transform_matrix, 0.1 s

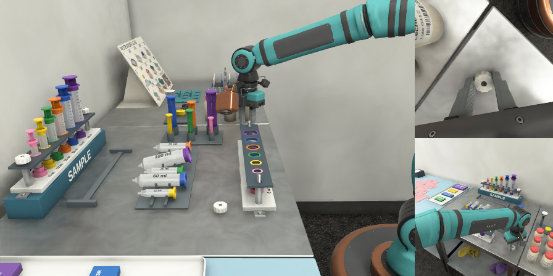R 436 -433 18, 0 0 -100, -50 86 0, 28. Camera 941 641 430, -29 -88 -36, -94 33 -4
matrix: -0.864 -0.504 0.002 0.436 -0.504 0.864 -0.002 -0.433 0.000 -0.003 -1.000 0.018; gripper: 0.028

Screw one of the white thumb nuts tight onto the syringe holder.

matrix: -0.850 -0.527 0.001 0.436 -0.527 0.850 -0.001 -0.432 0.000 -0.001 -1.000 0.028; gripper: 0.000
